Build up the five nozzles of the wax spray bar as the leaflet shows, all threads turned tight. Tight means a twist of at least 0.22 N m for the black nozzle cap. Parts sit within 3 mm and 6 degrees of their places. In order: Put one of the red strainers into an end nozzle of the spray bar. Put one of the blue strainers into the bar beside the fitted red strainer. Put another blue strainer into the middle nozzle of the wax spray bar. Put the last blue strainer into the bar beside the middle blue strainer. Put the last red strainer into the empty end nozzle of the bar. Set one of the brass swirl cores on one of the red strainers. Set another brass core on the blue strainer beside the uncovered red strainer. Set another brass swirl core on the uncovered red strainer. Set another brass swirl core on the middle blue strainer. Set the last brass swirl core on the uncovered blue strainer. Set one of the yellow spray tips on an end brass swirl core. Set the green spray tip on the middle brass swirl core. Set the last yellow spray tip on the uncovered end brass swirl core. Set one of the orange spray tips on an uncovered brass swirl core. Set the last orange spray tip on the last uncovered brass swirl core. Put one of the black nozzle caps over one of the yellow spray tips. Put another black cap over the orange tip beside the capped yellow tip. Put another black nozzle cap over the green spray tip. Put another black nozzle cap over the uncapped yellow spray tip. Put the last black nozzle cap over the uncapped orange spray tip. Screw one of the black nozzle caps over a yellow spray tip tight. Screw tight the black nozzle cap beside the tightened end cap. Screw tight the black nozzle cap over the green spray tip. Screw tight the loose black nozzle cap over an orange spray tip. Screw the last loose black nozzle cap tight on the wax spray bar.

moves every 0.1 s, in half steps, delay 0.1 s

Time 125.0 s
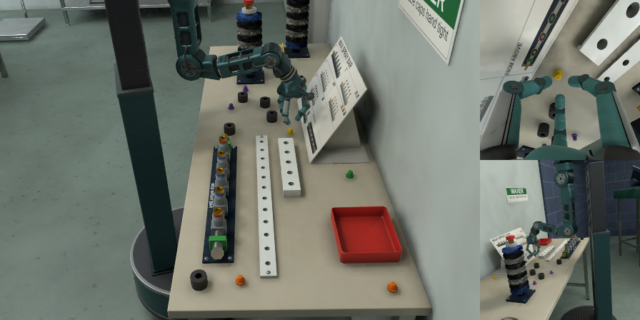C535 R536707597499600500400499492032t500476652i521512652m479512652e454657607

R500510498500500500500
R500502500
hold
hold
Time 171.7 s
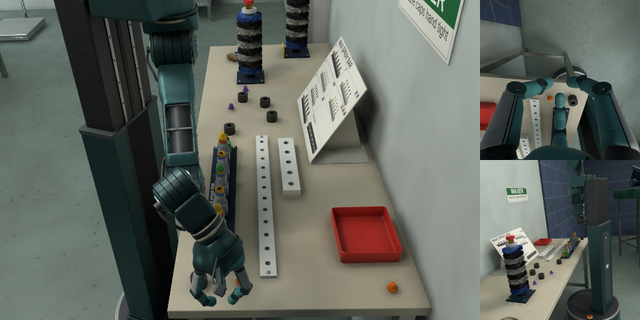C535 R481682393500600500410500544026t500479653i519511652m482510652e460664453

hold
R502486502 B500500500
R511476504
R537474512
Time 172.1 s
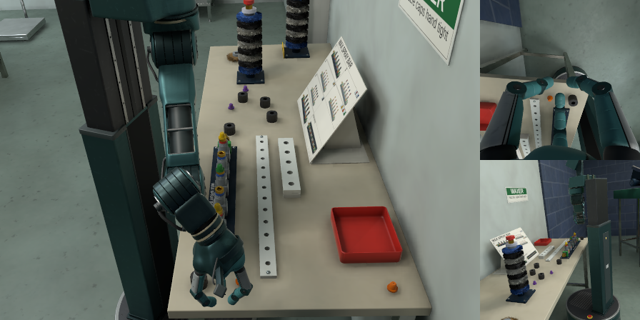C535 R481682393500600500410500545026t500479653i519511652m482510652e461664453

R566484521500498500500
R595500533
R612516538500498500500
R621530542500498500500
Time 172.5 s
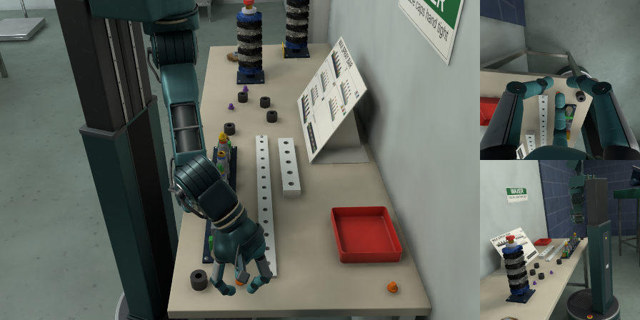C535 R493678396500600500410500544026t500479653i519511652m482510652e467664454

R620534540500498500500
R619536541500498500500
R619536541
R617536541500498498500
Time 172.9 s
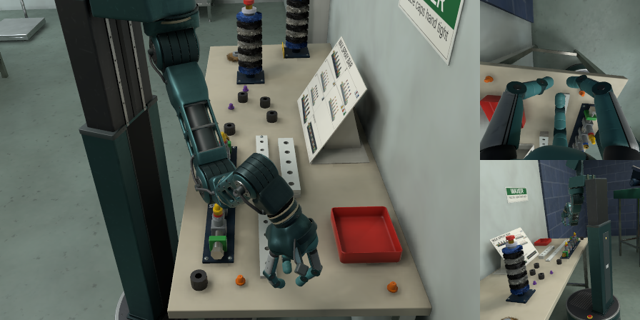C535 R518685405499600500409499542026t500479653i519511652m482510652e480667460

R619536541500496498500
R619534541
R618534539
R616536539500498498500
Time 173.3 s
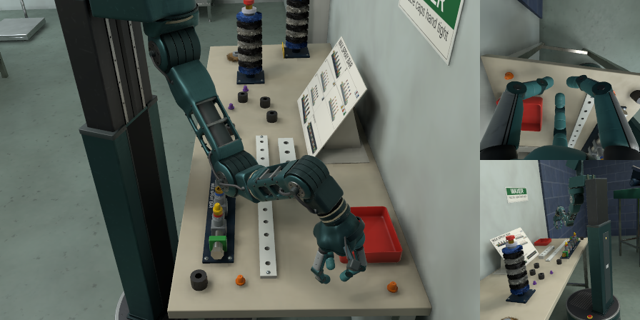C535 R542692413499600500409499541026t500479653i519511652m482510652e492666467

R614538539
R608538538498498498500
R599540534
R577540525500498498500
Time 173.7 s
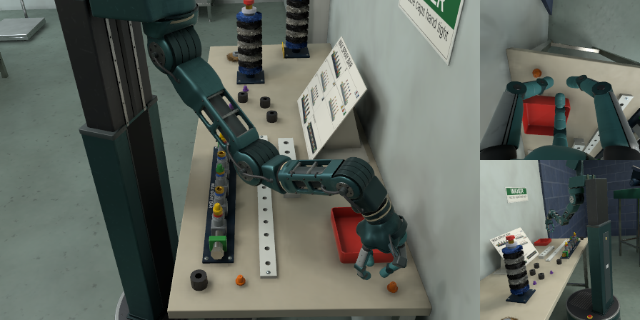C535 R566700421499600500408500540026t500479653i519511652m482510652e503661471

R556538517
R532532509
R515524504
hold
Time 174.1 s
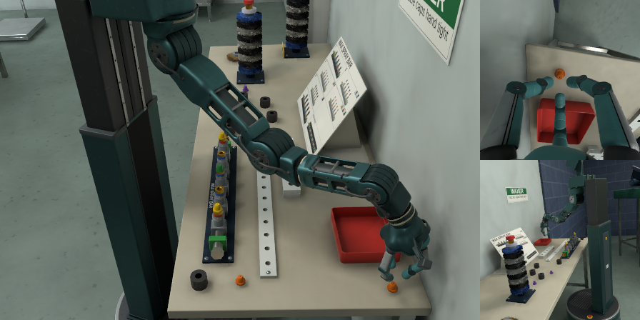C535 R578708425500600500408500539026t500479653i519511652m482510652e510655473

R500504500
hold
hold
R498512498
R495524497
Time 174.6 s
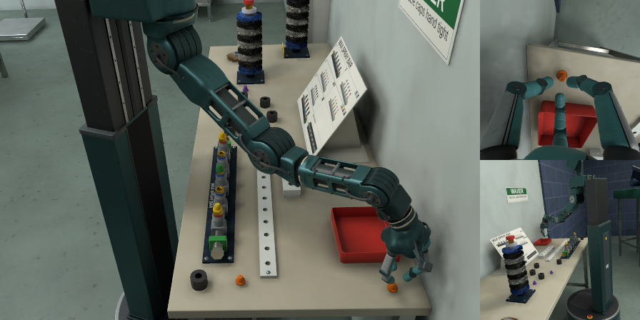C535 R579710425500600500408500539026t500479653i519511652m482510652e511655473

R495534497
R497534496
R500526498
R500516498
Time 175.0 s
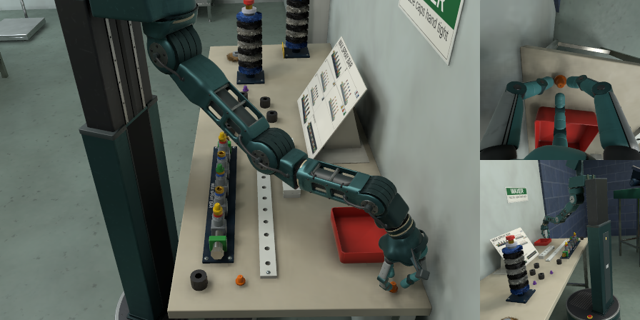C535 R578716424500600500408500539026t500479653i519511652m482510652e510655473

R500508500
hold
hold
hold
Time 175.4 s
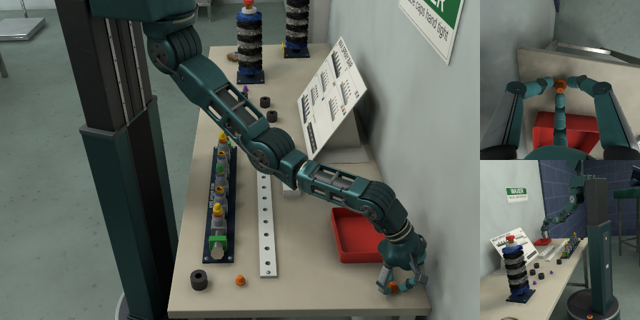C535 R578718424500600500408500539026t500479653i519511652m482510652e510655472

Rt500505500i496497500m504498500
hold
Rt500505500i496497500m504498500
Rt500505500i495497500m504497500
Rt500505500i495497500m504498500
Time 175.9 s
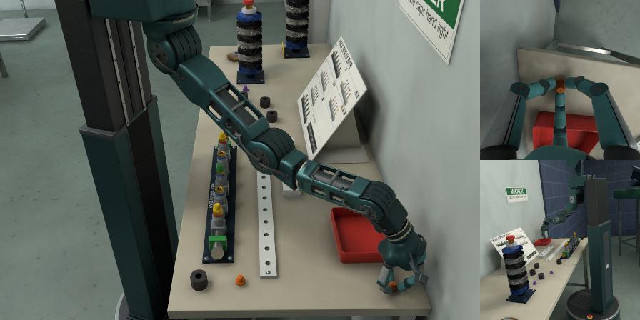C535 R578718424500600500408500539017t500484653i515509653m485509652e510655472

Rt500505500i495497500m504497500
Rt500502499i496498498m503498498
Rt500506496i491495494m509495495
Rt500510494i487492491m513492492
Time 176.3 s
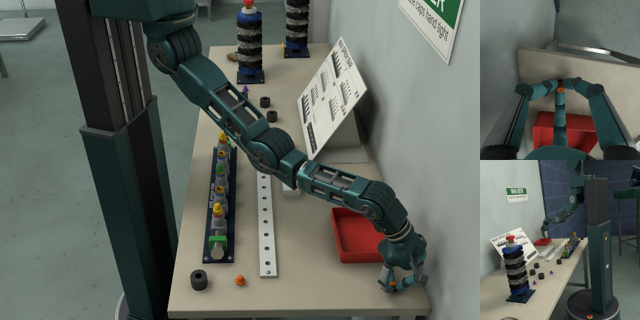C535 R578718424500600500408500539012t500487653i512507654m487507653e510655472

Rt500511494i486492491m514492491
Rt500510495
hold
Rm514492492
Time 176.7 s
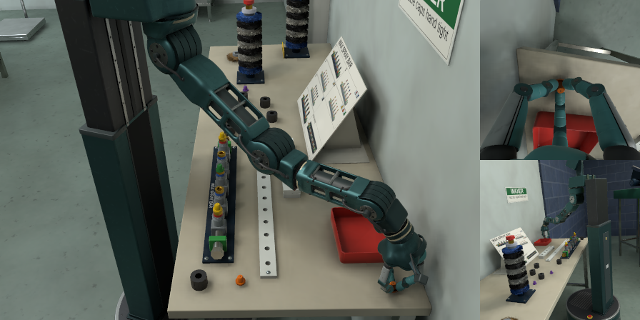C535 R578718424500600500408500539010t500488652i512507652m488507652e510655472

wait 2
R498484500500498500500
R492466501500496500500
R469456511500488500500
R439460523500480502500
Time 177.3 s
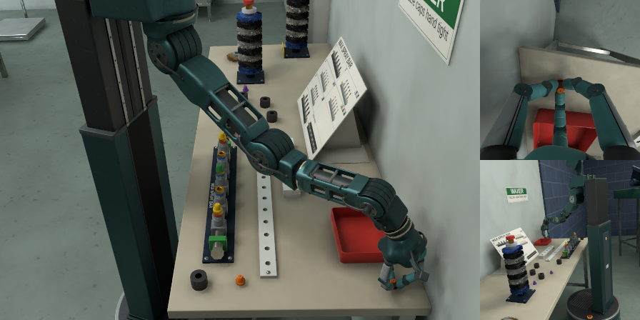C535 R577715424500600500407500537010t500488652i512507652m488507652e509656473

R408476532500472502500
R395496536500468500500
R402518535500470500500
R427528527500476502500
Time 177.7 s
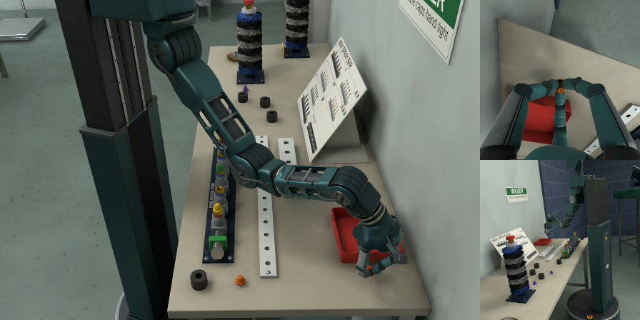C535 R561710430501600499402501521010t500488652i512507652m488507652e497670477

R458530515502484502500
R481528505502492502500
hold
R500506500
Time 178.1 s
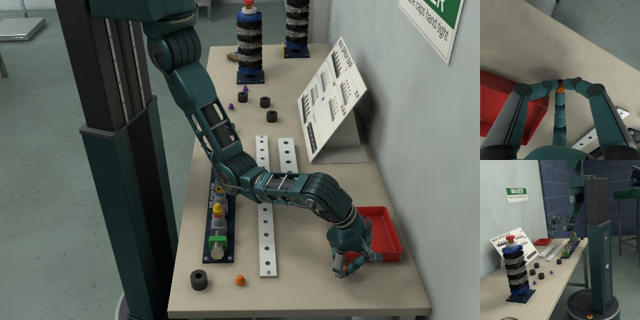C535 R551715434500600499400501508010t500488652i512507652m488507652e489677481

hold
hold
R500496502
R500488502e500488500
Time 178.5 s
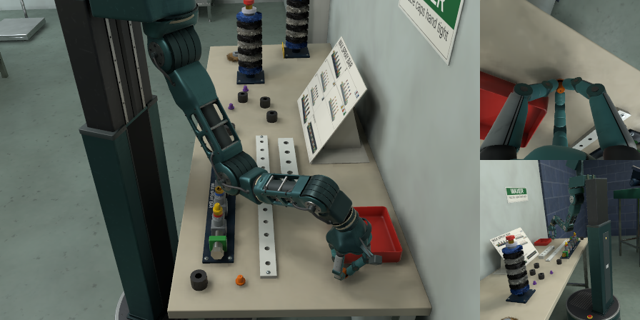C535 R551716434500600500400500508010t500488652i512507652m488507652e489677481

R500474500e500474500
R500460500t500509496i485493492e500460500
R500450500i485493491m515493491e502454500
R500444500i485493491m515493491e502452498
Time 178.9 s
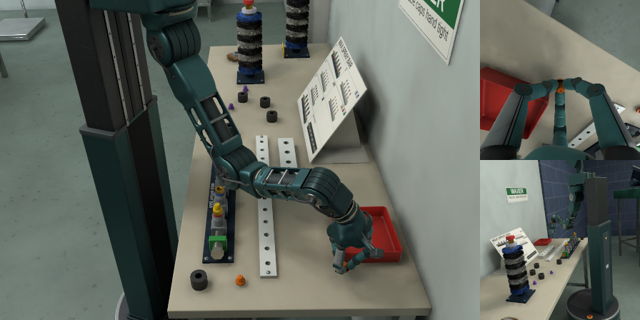C535 R551710434500600500400500508010t500488652i512507653m488507652e489673481

R500448500i485493491m515493491e502454498
R500456500i485493491m515493491e500456500
R500458500i485493491m515493491e500456500
R500458500i485493491m515493491e500456500
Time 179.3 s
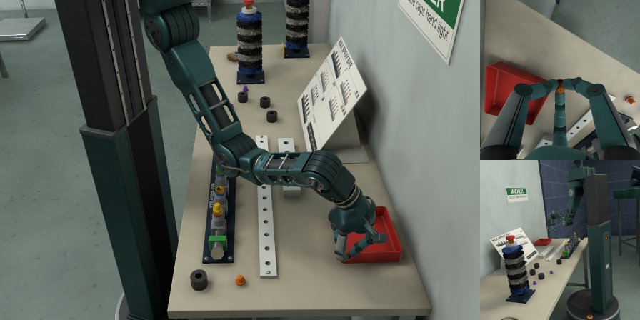C535 R551699434500600500400500508010t500488652i512507652m488507652e490663481

R500458500i485493491m515493491e500456500
R500458500i485493491m515493491e500456500
R500456500i485493491m515493491e500456500
R500456500i485493491m515493491e500456500
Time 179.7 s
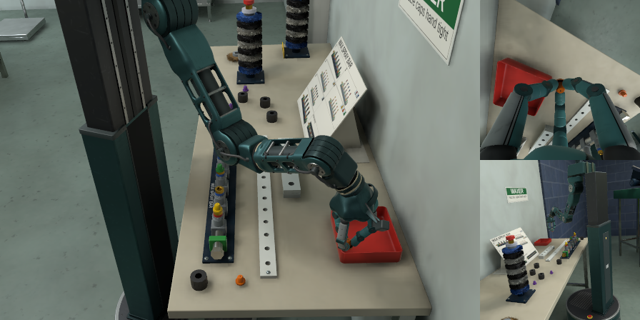C535 R551690434500600500400500508010t500488652i512507652m488507652e490654481

R500456500i485493491m515493491e500456500
R498456500i485493491m515493491e500456500
R498462500t500508496i485494491m515493491e498458502
R500472500i485494491m515493491e498462502
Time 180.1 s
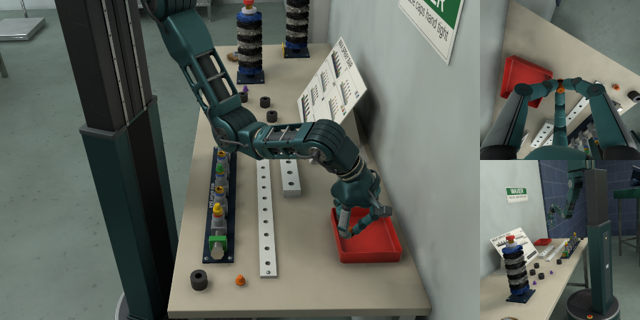C535 R551681434500600500400500508010t500488652i512507652m488507652e490645481

R500486502i485494491m515493491e498478502
Ri485494491m515493491
Ri485494491m515493491
Ri485494491m515493491
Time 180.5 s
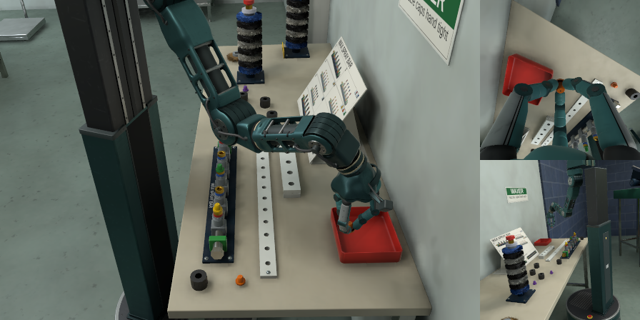C535 R551679434500600500400500508010t500488652i512507652m488507652e489640481

Ri485494491m515493491
Ri485494491m515493491
Ri485494492m515493491 B493500493
Ri485494492m515493491 B480500479
R496498499i485494492m515493491 B464501461
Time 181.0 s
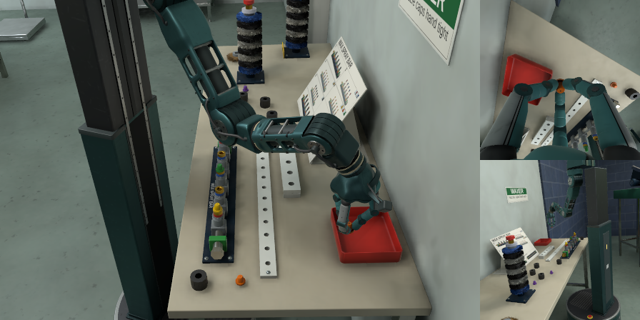C535 R549679433500600500400500509010t500488652i512507652m488507652e489640481

Ri484494491m515493491 B451502447
Ri484494491m515493491 B443503440
R490494502i484494491m515493491 B442503440
Ri484494492m515493491 B449503446
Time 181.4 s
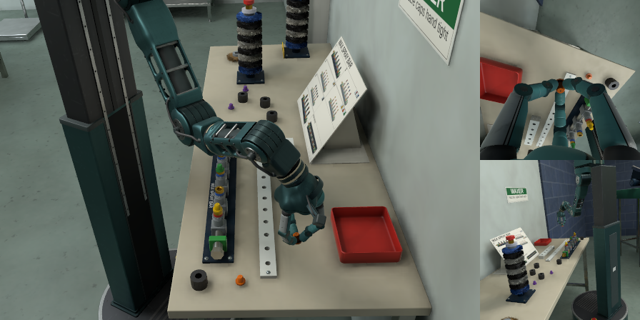C535 R515679426500600500403500524010t500488652i512507652m488507652e466640482

Ri484494492m516493491 B460502457
Ri484494491m516493491 B475501474
R512504498i484494491m516493491 B490501493
R510504498i484494491m516493491 B499501508
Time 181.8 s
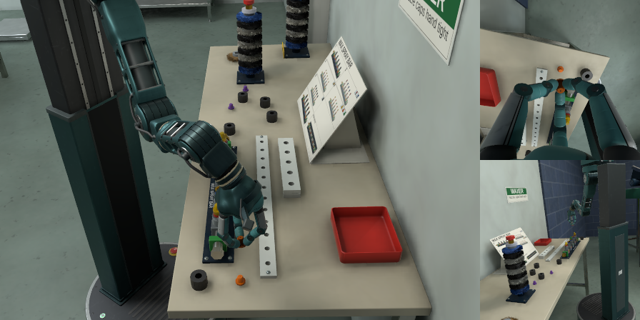C535 R490678425501600500406501534010t500488652i512507652m488507652e445640486

Ri484494491m516493491 B502501521
Ri484494491m516493491 B501501533
R501498504i484494491m516493491 B500501543
Ri484494491m516493491 B499501553
